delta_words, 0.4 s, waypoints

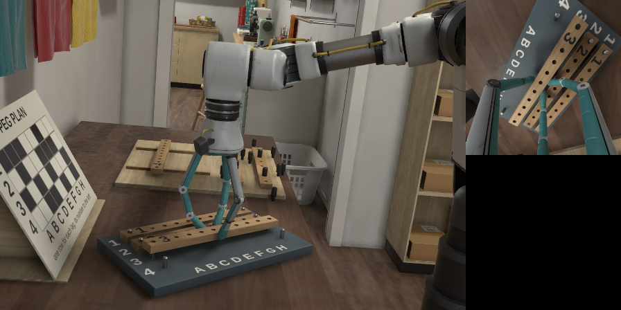R -1 405 948, 0 100 0, -64 0 77, 28, tips 0 -27 199, 12 9 199, -17 9 198. Base. Camera 453, 2 27 96, 100 -9 0

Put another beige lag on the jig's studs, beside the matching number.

R right 2 down 6 near 2 open 1t500499500i501501500m499501500 B500499500
